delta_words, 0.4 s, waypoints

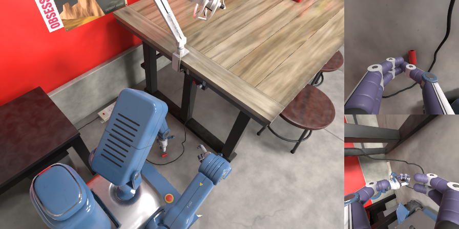R 205 1245 620, -43 53 73, 27 85 -46, 47, tips 0 -33 132, 12 31 132, -12 31 132. L -17 1426 732, 1 100 1, 25 0 -97, 0, tips 0 5 145, 12 -4 146, -12 -4 146. Camera 1491, 3 81 58, 100 -3 0

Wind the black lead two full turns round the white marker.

R right 13 down 40 near 66 tipnear 24 tipright 14 open 3t500499499i500502500m500502500 L right 3 up 8 near 5 tipaway 0t500499499i500502499m500502499
